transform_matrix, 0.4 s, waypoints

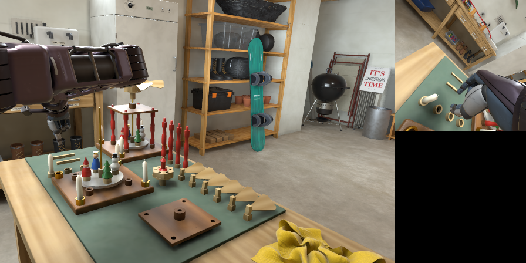R 480 117 123, 12 -10 -99, 63 78 0, 14, tips 13 21 104, 13 58 105, 5 37 62, -8 34 55, -18 33 50. Base. Camera -209 -584 422, 91 32 -26, 34 -94 6
matrix: -0.769 0.628 0.119 0.480 0.620 0.778 -0.100 0.117 -0.156 -0.003 -0.988 0.123; gripper: 0.014; thumb: 0.013 0.021 0.104; index: 0.013 0.058 0.105; middle: 0.005 0.037 0.062; ring: -0.008 0.034 0.055; little: -0.018 0.033 0.050
base: 0.000 0.000 0.000

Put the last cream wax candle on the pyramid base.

matrix: -0.752 0.646 0.132 0.451 0.635 0.764 -0.116 0.129 -0.176 -0.003 -0.984 0.105; gripper: 0.015; index: 0.013 0.059 0.105
